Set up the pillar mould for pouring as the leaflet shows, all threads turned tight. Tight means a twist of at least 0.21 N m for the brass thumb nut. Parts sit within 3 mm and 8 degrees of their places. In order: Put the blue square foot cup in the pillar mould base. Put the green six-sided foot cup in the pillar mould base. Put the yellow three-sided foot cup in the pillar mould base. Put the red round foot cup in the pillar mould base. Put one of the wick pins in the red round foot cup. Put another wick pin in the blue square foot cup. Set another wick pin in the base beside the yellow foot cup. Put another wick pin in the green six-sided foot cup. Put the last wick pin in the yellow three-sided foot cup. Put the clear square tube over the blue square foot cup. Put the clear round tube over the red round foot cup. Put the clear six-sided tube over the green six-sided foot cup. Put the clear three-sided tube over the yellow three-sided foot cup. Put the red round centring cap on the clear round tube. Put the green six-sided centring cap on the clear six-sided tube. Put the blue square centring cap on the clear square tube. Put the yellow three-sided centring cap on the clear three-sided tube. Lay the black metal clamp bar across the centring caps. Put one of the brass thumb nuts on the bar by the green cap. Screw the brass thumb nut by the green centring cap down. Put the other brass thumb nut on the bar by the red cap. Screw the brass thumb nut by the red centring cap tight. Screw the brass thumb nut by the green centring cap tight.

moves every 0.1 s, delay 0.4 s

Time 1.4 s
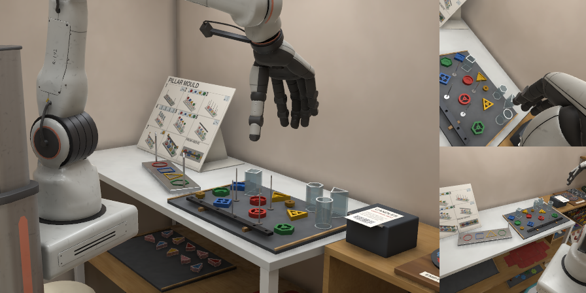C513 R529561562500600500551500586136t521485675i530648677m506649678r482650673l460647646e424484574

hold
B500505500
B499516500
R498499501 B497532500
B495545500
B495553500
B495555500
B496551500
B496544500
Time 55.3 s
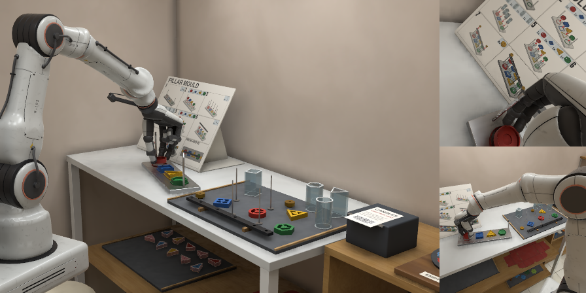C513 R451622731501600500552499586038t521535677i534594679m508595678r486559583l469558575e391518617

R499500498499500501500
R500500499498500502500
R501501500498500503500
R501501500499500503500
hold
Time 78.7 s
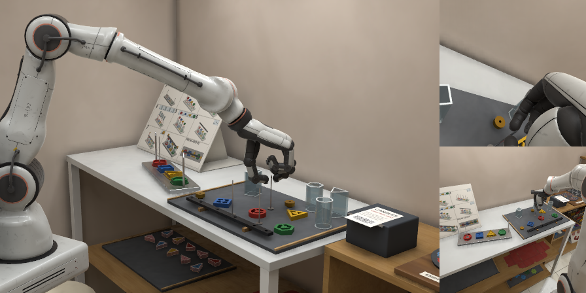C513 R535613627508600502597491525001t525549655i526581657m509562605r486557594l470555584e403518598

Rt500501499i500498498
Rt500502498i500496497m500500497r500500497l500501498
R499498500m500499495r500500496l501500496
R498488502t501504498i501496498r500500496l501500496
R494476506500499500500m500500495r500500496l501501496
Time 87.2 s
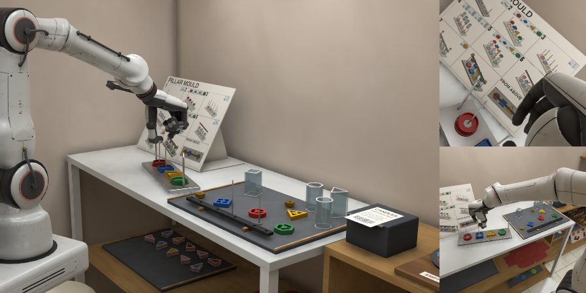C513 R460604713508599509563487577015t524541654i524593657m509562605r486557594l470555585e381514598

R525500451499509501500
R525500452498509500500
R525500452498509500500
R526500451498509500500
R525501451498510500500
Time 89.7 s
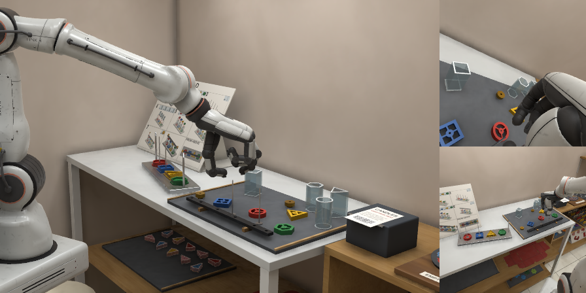C513 R510605615508600502596491525015t524541654i524593657m509562605r486557594l470555585e375514595

hold
hold
R500509500t500503500i500497500
R500518500t500505500i501495500
R499520500i501495500
R499515500i501494499
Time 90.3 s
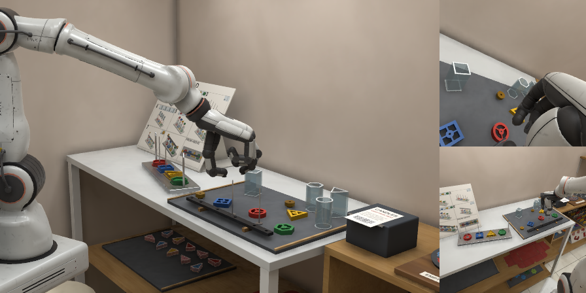C513 R510605615508600502597491525015t524541654i524593657m509562605r486557594l470555585e375514595

Rt500502500i500495500
R500502500t500502500i500495500
Rt500503500i500495500
Rt500503500i501495500
Rt500504500i501495500
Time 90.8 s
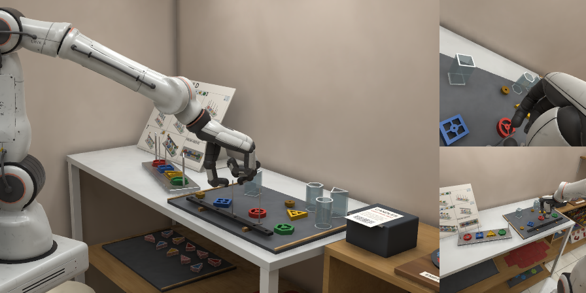C513 R510613615508600502596491525008t524545654i525587657m509562605r486557594l470555585e378514595

Rt500504500i501495500
Rt500504500i500495500
Rt500504500i500496500
Rt500504500i500497500
Rt500500499i500499500
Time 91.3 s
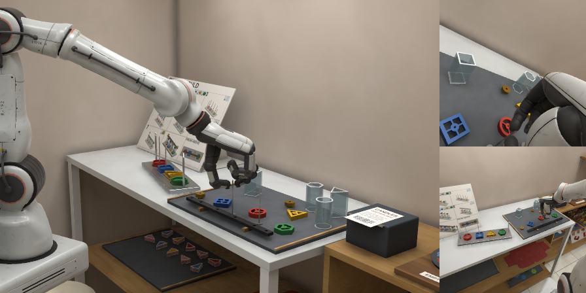C513 R510614615508600502596491525000t524549655i526580657m509562605r486557594l470555585e378514595

Rt500501499i500497498m499500499r500500499l500500499
R499497500t501502498i501495497m500499495r500500496l500500496
R499487501l501500496
R499476504t501504499m500500495r500500496l501501496
R496467515500498500500m500500495r500500496l501501496
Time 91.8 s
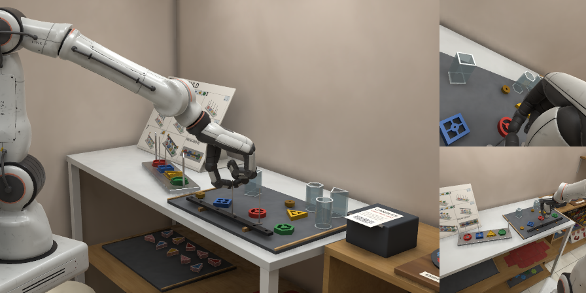C513 R510613615508600502596491525000t524554655i526576658m509562605r486557594l470555585e378514595

R493465527500496500500t500504499r500500496
R490474539500494500500m500500496r500501496l500501497
R487487546500492500500m500500496r500501496l500501497
R483496550500491501500
R480499550500492501500m500501497r499501497l500501498
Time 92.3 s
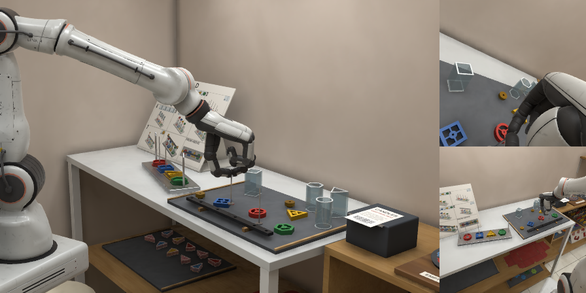C513 R509605618509600503596491526000t525554654i527574656m509562598r486557589l470556579e375514595

R477501549501492500500
R475501549501491500500
R473500546501491500500m500501499r500502499
R471500545501491501500
R469500545501491501500
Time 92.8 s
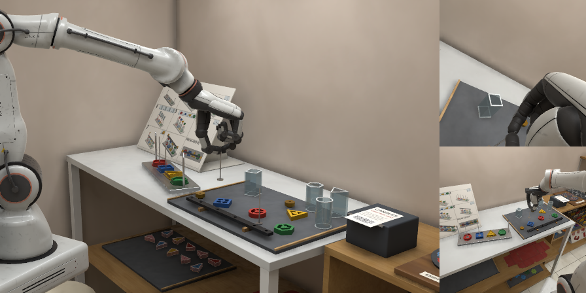C513 R502597642508600502592492538000t524554654i527574656m509562593r486558583l470557575e372515593

R469501544502491501500
R468501543502491501500
R469502541501491501500
R470504540501492501500
R472508537501492501500
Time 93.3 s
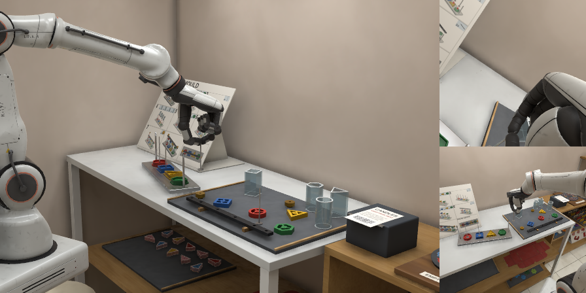C513 R487597667508600503585492552000t524554654i527574656m509564591r486560582l469558574e371515590

R475515532501493501500
R480520525501495501500
R488523515501497501500
R494520507502498500500
R498512501
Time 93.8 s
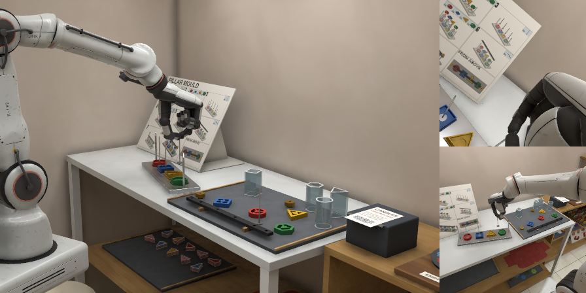C513 R471599690507600504576492565000t524554654i527574656m509564591r486560582l469558574e374515590

R500504499
hold
R500500499
R500500499500500501500
R503501499500500504500
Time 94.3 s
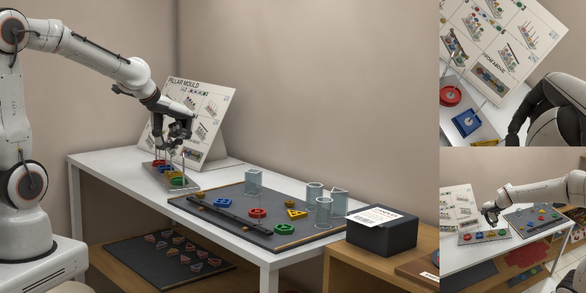C513 R465609698507600505572491569000t524554654i527574656m509564591r486560582l469558574e377514593

R507502499501500507500
R509502500501500509500
R508501500501500508500t501504498i500498499
R505502500501500505500
R502503499
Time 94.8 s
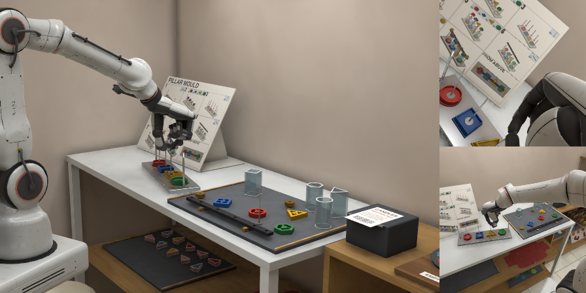C513 R465610697504600506572493569000t524554654i527574656m509564591r486560582l469558574e378514594

R501502499
R500501499500501498500
R497501499500501494500
R493501499500500490500
R491501499500500489500
